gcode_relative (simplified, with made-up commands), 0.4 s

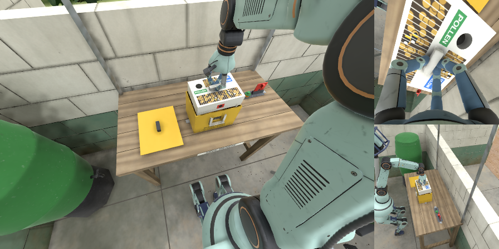R 450 -39 235, 9 1 -100, 100 2 9, 7, tips 0 -24 145, 4 3 146, -5 3 146. Base. Camera 51 192 602, 52 -14 -84, -25 -97 0

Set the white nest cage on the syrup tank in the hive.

G91 G1 X-0.1 Y0.9 Z-14.7 A1.4 B2.2 C0.0 S47.3
